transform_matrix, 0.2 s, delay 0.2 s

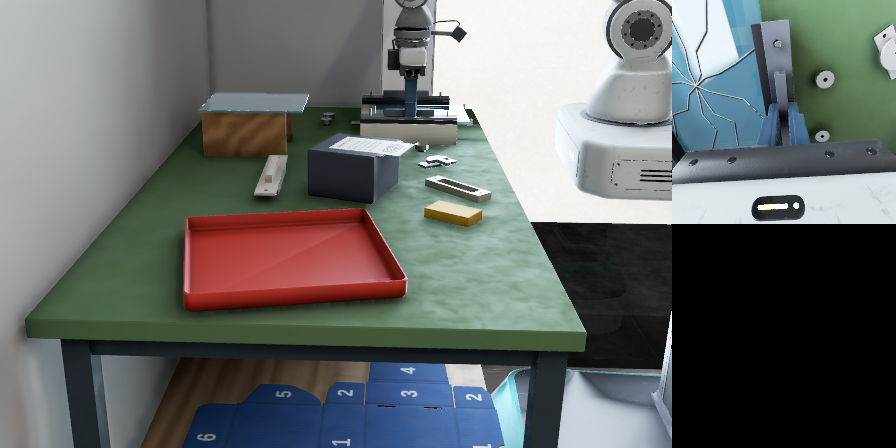R 451 -52 66, -1 0 -100, -6 100 0, 10. Base. Camera 428 1509 402, 10 -93 -34, -99 -11 0
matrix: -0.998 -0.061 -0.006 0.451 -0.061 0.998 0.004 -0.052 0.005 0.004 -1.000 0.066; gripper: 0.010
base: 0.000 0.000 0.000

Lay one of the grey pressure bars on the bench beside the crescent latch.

matrix: -0.998 -0.060 -0.005 0.451 -0.060 0.998 0.000 -0.052 0.005 0.000 -1.000 0.083; gripper: 0.007
